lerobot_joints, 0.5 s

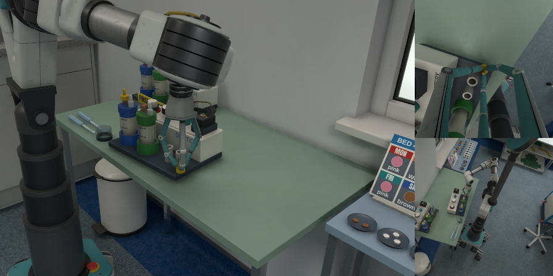R joints 76 81 -98 132 -108 75 52, 289 -287 844, 0 0 -100, -100 -3 0, 12, tips 0 -11 198, 10 5 199, -13 6 199. Torso joints 380. Base. Camera -241 -1096 1394, 55 72 -44, 80 -59 3
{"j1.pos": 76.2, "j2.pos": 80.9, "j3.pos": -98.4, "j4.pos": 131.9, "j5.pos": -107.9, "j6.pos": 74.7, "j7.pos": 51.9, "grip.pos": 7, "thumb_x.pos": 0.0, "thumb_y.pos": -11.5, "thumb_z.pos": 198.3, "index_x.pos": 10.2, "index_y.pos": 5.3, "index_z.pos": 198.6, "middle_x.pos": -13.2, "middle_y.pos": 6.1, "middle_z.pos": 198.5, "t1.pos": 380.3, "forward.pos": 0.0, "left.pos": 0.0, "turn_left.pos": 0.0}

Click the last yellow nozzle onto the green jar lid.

{"j1.pos": 84.3, "j2.pos": 79.7, "j3.pos": -89.1, "j4.pos": 137.3, "j5.pos": -95.4, "j6.pos": 86.9, "j7.pos": 57.0, "grip.pos": 0, "thumb_x.pos": 0.0, "thumb_y.pos": -3.3, "thumb_z.pos": 195.2, "index_x.pos": -2.8, "index_y.pos": -1.6, "index_z.pos": 193.7, "middle_x.pos": -0.1, "middle_y.pos": 0.3, "middle_z.pos": 193.6, "t1.pos": 380.3, "forward.pos": 0.1, "left.pos": 0.1, "turn_left.pos": 0.0}
